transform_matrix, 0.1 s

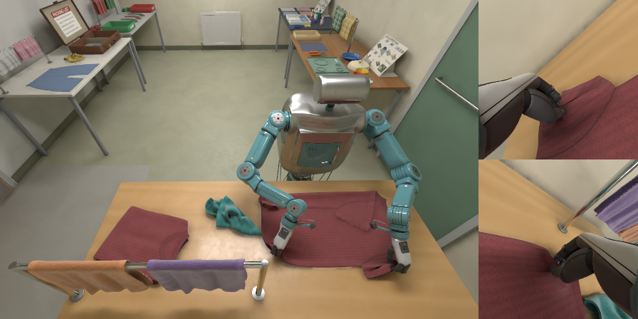R 613 -260 824, 4 -4 -100, 76 -64 6, 0, tips 16 43 122, 21 57 124, 4 57 123. L 685 189 841, 7 1 -100, -99 -14 -8, 0, tips 16 -42 122, 21 -58 125, 4 -56 123. Base. Camera 993 -434 1793, -70 0 -72, 1 100 -1
right matrix: 0.644 0.764 0.041 0.613 0.765 -0.643 -0.041 -0.260 -0.005 0.058 -0.998 0.824; gripper: 0.000; thumb: 0.016 0.043 0.122; index: 0.021 0.057 0.124; middle: 0.004 0.057 0.123
left matrix: 0.137 -0.988 0.074 0.685 -0.991 -0.137 0.013 0.189 -0.002 -0.075 -0.997 0.841; gripper: 0.000; thumb: 0.016 -0.042 0.122; index: 0.021 -0.058 0.125; middle: 0.004 -0.056 0.123
base: 0.000 0.000 0.000

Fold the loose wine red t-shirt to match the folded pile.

right matrix: 0.575 0.813 0.089 0.609 0.818 -0.572 -0.062 -0.261 0.001 0.108 -0.994 0.830; thumb: 0.017 0.054 0.118; index: 0.021 0.048 0.121; middle: 0.004 0.056 0.123
left matrix: 0.120 -0.984 0.135 0.672 -0.993 -0.118 0.019 0.189 -0.003 -0.136 -0.991 0.860; thumb: 0.017 -0.054 0.117; index: 0.020 -0.048 0.121; middle: 0.004 -0.054 0.123
